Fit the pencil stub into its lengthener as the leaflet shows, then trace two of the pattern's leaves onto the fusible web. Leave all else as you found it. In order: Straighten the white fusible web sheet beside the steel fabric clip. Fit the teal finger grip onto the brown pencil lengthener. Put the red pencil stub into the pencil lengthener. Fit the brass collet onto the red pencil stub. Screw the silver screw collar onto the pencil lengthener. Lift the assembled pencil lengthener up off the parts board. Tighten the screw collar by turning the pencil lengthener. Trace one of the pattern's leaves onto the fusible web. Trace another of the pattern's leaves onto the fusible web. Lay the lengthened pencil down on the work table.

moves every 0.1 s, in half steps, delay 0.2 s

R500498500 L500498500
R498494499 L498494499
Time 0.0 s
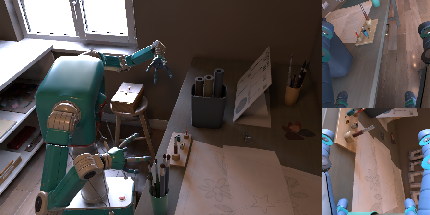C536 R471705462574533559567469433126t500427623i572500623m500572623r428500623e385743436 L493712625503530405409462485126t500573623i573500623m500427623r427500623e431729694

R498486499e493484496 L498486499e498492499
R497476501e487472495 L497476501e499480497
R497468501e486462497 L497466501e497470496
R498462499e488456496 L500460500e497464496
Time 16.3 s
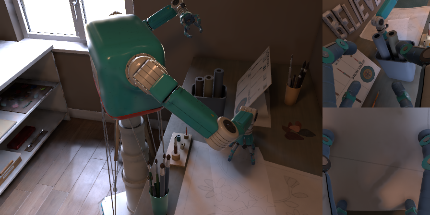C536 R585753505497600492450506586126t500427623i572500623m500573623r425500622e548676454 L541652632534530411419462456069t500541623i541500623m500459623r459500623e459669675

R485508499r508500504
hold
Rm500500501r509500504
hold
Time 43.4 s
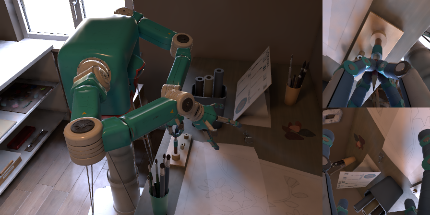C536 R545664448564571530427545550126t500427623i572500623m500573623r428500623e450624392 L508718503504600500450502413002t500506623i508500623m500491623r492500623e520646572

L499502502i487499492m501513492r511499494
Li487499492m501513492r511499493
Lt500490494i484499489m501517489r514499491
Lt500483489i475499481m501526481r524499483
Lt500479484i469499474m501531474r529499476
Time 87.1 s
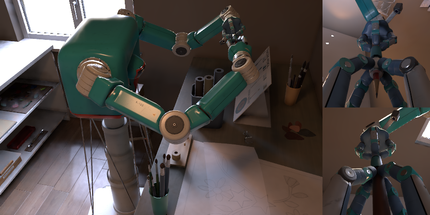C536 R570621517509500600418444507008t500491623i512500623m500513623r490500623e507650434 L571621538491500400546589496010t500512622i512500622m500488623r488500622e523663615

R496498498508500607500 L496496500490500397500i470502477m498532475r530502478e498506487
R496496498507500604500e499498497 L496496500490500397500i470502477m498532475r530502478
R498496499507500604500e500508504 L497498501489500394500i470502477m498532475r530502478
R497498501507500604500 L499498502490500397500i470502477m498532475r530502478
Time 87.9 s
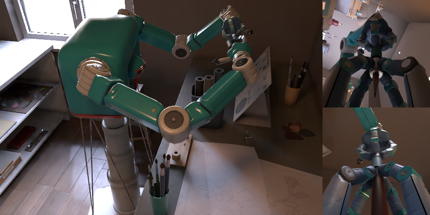C536 R570621517509500600558419495008t500491623i512500623m500513623r490500623e506645430 L571621538491500400589454492010t500512622i512500622m500488623r488500622e523664611

R498498499507500604500m501467474e500500500 L497496501490500397500i470502477m498532475r530502477
R496498500507500604500m502467474r530501476e500500500 L497496501490502397500i470502477m498532475r530502477
R496498498506500606500i467501474m502467474r530501476e499498497 L497498501490502397500i470502477m498532475r530502477
R498496499506500606500i467501474m502467474r530501476e502498501 L497496501490502397500i470502477m498532475r530502477
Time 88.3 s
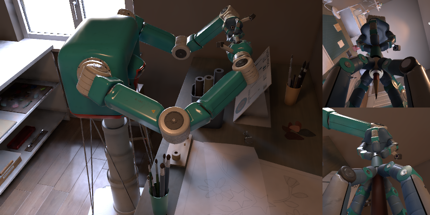C536 R570621517509499600599485491008t500491623i512500623m500513623r490500623e506645431 L571621538492500400530405498010t500512622i512500622m500488623r488500622e522665609

R498496499506500606500i467501474m502467474r530501476e500498500 L497496501489500394500i470502477m498532475r530502477
R497496501509500605500m502467474r530501476e497498496 L496496503489500394500i470502477m498532475r530502477
R496498500509500605500i467501474m502467474r530501476e499500497 L496496503490500397500i470502477m498532475r530502477
R496498498508500607500i467501474m502467474r530501476e500504500 L497496501490502397500i470502477m498532475r530502477
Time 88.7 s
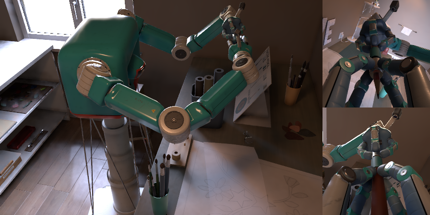C536 R570621517509500600579561493008t500491623i512500623m500513623r490500623e506645430 L571621538492500400453412504010t500512622i512500622m500488623r488500622e522665608

R498496499507500604500i467501474m502467474r530501476e499504502 L497496501490502397500i470502477m498532475r530502477
R498498499507500604500t501522484i467501473m502467473r530501476 L497496501490500397500i470502477m498532475r530502477
R496498500507500592500t501522484i467501473m502467473r530501476e499488493 L497496501490500408500i470502477m498532475r530502477
R496498500506500574500t501522484i467501473m502467473r530501476 L497498501493502428500i470502477m498532475r530502477
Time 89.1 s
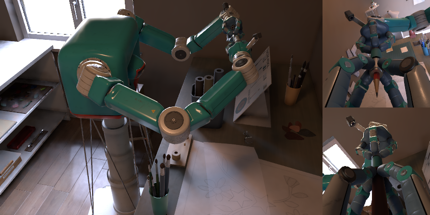C536 R570621517509499600512599499008t500491623i512500623m500513623r490500623e506645430 L571621538491500400405471508010t500512622i512500622m500488623r488500622e522665606

R498498499502500547500t501522485i467501474m502467474r530501476 L497496501495502454500i470502477m498532475r530502477
R498496499501500519500t501522485i467501474m502467474r530501476 L499496502497500480500i470502477m498532475r530502477
Rt501522484i467501473m502467473r530501476 Li470502477m498532475r530502477
Rt501522484i467501473m502467473r530501476 L496496503500500500500i470502477m498532475r530502477
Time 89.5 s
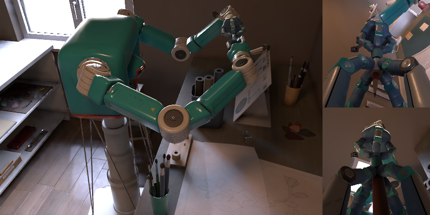C536 R570621517509500600458591504008t500491623i512500623m500513623r490500623e506642429 L571621537491500400403525509010t500512622i512500622m500488623r488500622e522665606

Rt501522484i467501473m502467473r530501476 Li470502477m498532475r530502477
Rt500512493i481501489m502481489r517501490 Li470502477m498532475r530502477
Rt500500501i499500500m500499500r501500500 Li470502477m498532475r530502477
Rt500498500i501500500m500501500r499500500 Li470502477m498532475r530502477
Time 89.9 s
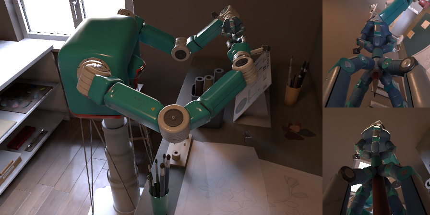C536 R570621517509499600456590505009t500491623i512500623m500513623r490500623e506642429 L571621538491500400404527508010t500512622i512500622m500488623r488500622e522665606

Rt500497500i502500500m500502500r498500500 Li470502477m498532475r530502477
Rt500497499i503500499m500503499r497500499 Li470502477m498532475r530502477
Rt500494499i506500499m500505499r494500499 Li470502477m498532475r530502477
Rt500494499r493500499 Li470502477m498532475r530502477
Rt500495500i503500500m500502500r495500500 Li470502477m498532475r530502477
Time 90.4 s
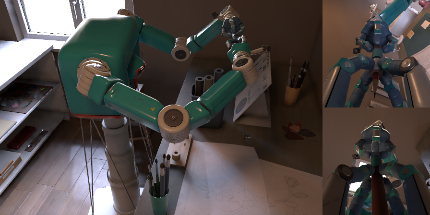C536 R570621517509500600456590505016t500487623i515500623m500516623r486500623e506642429 L571621538491500400404526508010t500512622i512500622m500488623r488500622e522665606

Li470502477m498532475r530502477
Li470502477m498532475r530502477
Li470502477m498532475r530502477
Li470502477m498532475r530502477
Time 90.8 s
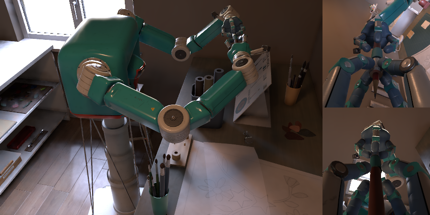C536 R570621517509500600456590505024t500481623i519500623m500519623r481500623e506642429 L571621538491500400404526508010t500512622i512500622m500488623r488500622e522665606

R497496501499500488500 L498498499501500510500i470502477m498532475r530502477
R497496501498500470500 L498498499502500530500i470502477m498532475r530502477
R497498501496500445500 L497496501504500555500i470502477m498532475r530502477e499500497
R498498499493500421500 L497496501507500579500i470502477m498532475r530502477
R498498499491500407500 L496496500509500593500i470502477m498532475r530502477
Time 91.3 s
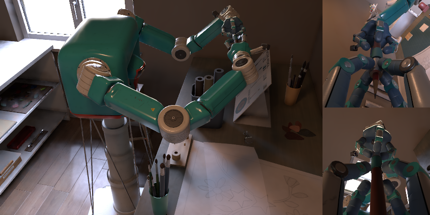C536 R570621517509499600466594504024t500481623i519500623m500519623r481500623e506643429 L571621538491500400402516508010t500512622i512500622m500488623r488500622e522665607

R497496501493500403500 L497498501509500596500i470502477m498532475r530502477e501500503
R497496501493500400500 L497498501511500597500i470503477m498532475r530502477
R498496499492500402500 L498496499510500599500i470503477m498532475r530502477
R498496499492500402500e501518514 L497496501508500598500i470503477m498532475r530502477e501500503
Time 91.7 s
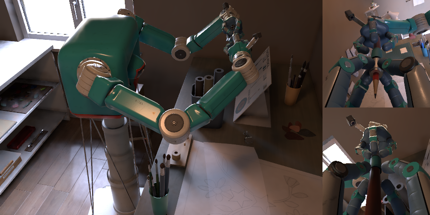C536 R570621517509500600531595498024t500481623i519500623m500519623r481500623e507649433 L571621538491500400413452508010t500512622i512500622m500488623r488500622e522665607

R497498501493500403500 L497496501509498596500i470503478m498532476r530502477
R497496501493500403500 L497496501511498597500i470503478m498532476r530502477
R497496501492500402500 L497496501510500599500i470503478m498532476r530502477e501500503
R497498501493500400500 L497498501508500598500i470503477m498532475r530502477
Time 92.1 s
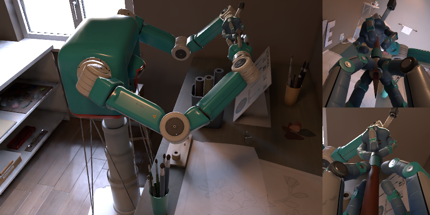C536 R570621517509500600587549492024t500481623i519500623m500519623r481500623e507653436 L571621538491500400468405503010t500512622i512500622m500488623r488500622e522665608

R498498499493500400500e501512514 L496498498508500598500i470503477m498531475r530503477
R497496501492500402500 L497496501508500598500i470503477m498531475r530503477
R497496501492500402500 L497496501510498599500i470503478m498531476r530503477
R497496501492500402500 L497498501510498599500i470503478m498531476r530503477e500500504
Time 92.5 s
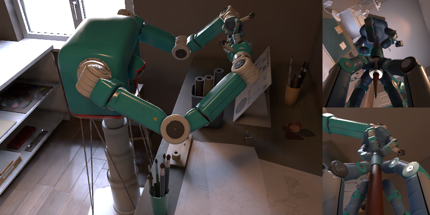C536 R570621517509499600597477491024t500481623i519500623m500519623r481500623e508657440 L571621538491500400541409497010t500512622i512500622m500488623r488500622e522665609

R498496499493500400500 L497498501508500598500i470503477m498531476r530503477
R496498500493500412500 L498498499508500586500i470503477m498531476r530503477
R497498501495500434500 L497498501507500567500i470503477m498531476r530503477
R497496501498500458500 L497496501505500541500i470503478m498531476r530503477
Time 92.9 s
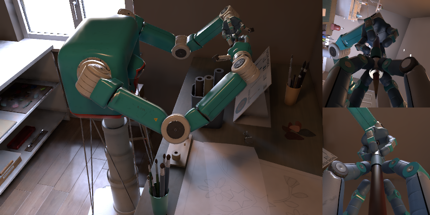C536 R570621517509500600555417495024t500481623i519500623m500519623r481500623e508659444 L571621538491500400592461492010t500512622i512500622m500488622r488500622e522664611

R498496499499500481500 L497496501502500517500i470503477m498531476r530503477
Li470503477m498531476r530503477
Li470503477m498531476r530503477
L497496501500500500500i470503477m498531476r530503477
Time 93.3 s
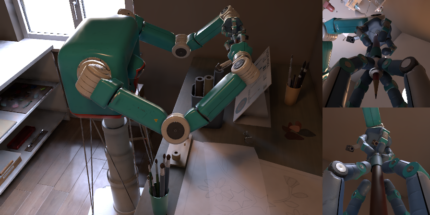C536 R570621517509499600523403497024t500481623i519500623m500519623r481500623e508661446 L571621538491500400599495491010t500512622i512500622m500488622r488500622e523664612

Li470503477m498531476r530503477
R497496501 Li470503477m498531476r530503477
Li470503477m498531476r530503477
Li470503477m498531476r530503477
L496496500t499478484i470503477m498531476r530503477
Li470503477m498531476r530503477
Li470503477m498531476r530503476
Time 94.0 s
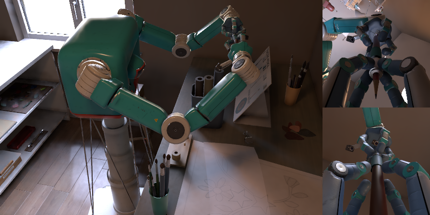C536 R570621517509499600524403497024t500481623i519500623m500519623r481500623e508660446 L571621538491500400599495491010t500512622i512500622m500488622r488500622e523664612

Li470503477m498531476r530503476
Li470503477m498531476r530503477
Rt500503500i496500500m500496500r503500500 Lt499478485i470503477m498531476r530503477
Rt500504500m500495500r504500500 Li470503477m498531476r530503477
Rt500504500i495500500m500495500r504500500 Li470503477m498531476r530503477
Rt500504500i495500500m500495500r505500500 Li470503477m498531476r530503477
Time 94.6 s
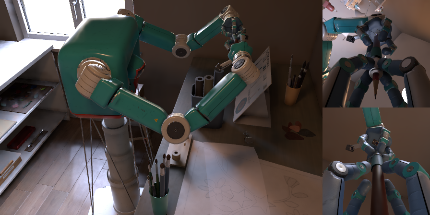C536 R570621517509499600524403497023t500482623i518500623m500518623r481500623e508660446 L571621538491500400599495491010t500512622i512500622m500488623r488500622e523664612

Rt500504500i495500500m500495500r505500500 Li470503477m498531476r530503477
Rt500504500i499500500m500495500r505500500 Li470503477m498531476r530503477
Rm500499499r505500500 Li470503477m498531476r530503477
Rt500501500i497500499m500497499r501500500 Li470503477m498531476r530503477
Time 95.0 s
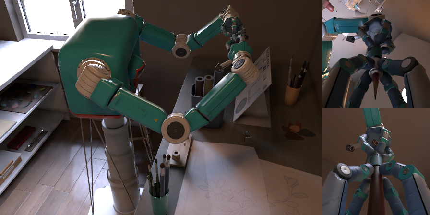C536 R570621517509499600524403497013t500487623i514500624m500513624r486500623e508660446 L571621538491500400599495491010t500512622i512500622m500488623r488500622e523664612

Rt500509495i483500491m500484491r513500492 Li470503477m498531476r530503477
Rt500516489i474500483m500474483r522500484 Li470503477m498531476r530503477
Rt500517489i474500483m500474482r524500483 Li470503477m498531476r530503477
Rm500475483r522500485 Li470503477m498531476r530503477
R498498499501500503500 L497496501499500497500i470503477m498531476r530503477
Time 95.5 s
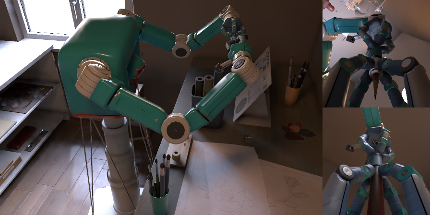C536 R570621517509499600524403497010t500489623i512500623m500512623r489500623e508660446 L571621538491500400599495491010t500512622i512500622m500488623r488500622e523664612

R497498501500500521500 L497496501497500480500i470503477m498531476r530503477e500504491
R497498501502500542500 L497496501496502457500i470503477m498531476r530503477
R498496499505500566500 L497496501492502430500i470503477m498531476r530503477
R498496499507500583500e497488480 L497496501491500411500i470503477m498531476r530503477
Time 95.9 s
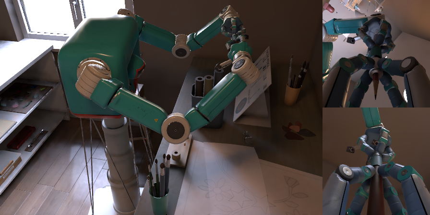C536 R570621517509500600530405497009t500489622i512500623m500511623r489500622e508660446 L571621538491500400599489492010t500512622i512500622m500488623r488500622e523664611

R496498500507500592500 L496498500491500404500i470503477m498531476r530503477
R496498498508500595500t500517490i474500483m500474482r523500484 L496496500490500401500i470503477m498531476r530503477
R498498499508500595500 L497496501489502403500i470503477m498531476r530503477e497504489
R499498502508500595500 L497498501490502401500i470503477m498531476r530503477
